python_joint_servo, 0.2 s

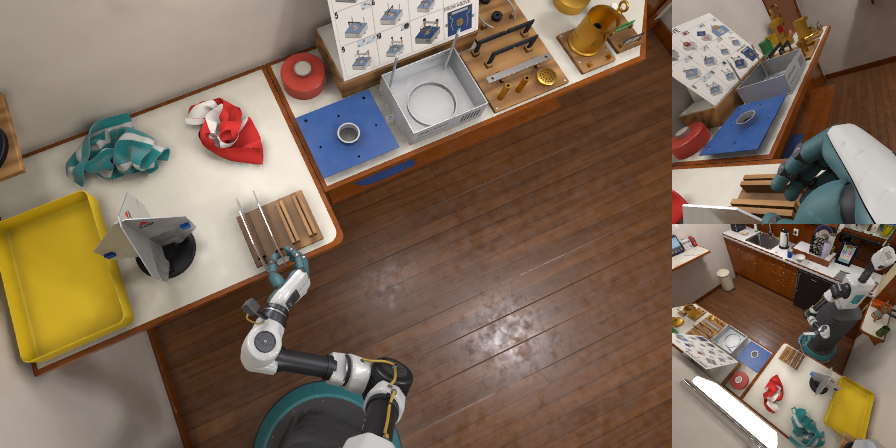R joints -7 30 121 -40 -103 147, 349 -505 127, 66 -58 -47, -65 -76 2, 18, tips 15 30 124, 21 64 125, 4 63 125, -13 63 121, -27 66 109. Torso joints 335. Base. Camera 144 -364 1133, 12 -25 -96, -90 -43 0
arm.servo_j([-0.117, 0.521, 2.115, -0.706, -1.798, 2.568])
arm.gripper.move(0.018)
arm.move_thumb(0.015, 0.030, 0.124)
arm.move_index(0.021, 0.064, 0.125)
arm.move_middle(0.004, 0.063, 0.125)
arm.move_ring(-0.013, 0.063, 0.121)
arm.move_little(-0.027, 0.066, 0.109)
torso.move(0.335)
base.move(0.000, 0.000, 0.000)

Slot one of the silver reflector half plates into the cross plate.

arm.servo_j([-0.100, 0.521, 2.085, -0.702, -1.785, 2.573])
arm.move_ring(-0.012, 0.064, 0.121)
arm.move_little(-0.028, 0.066, 0.109)
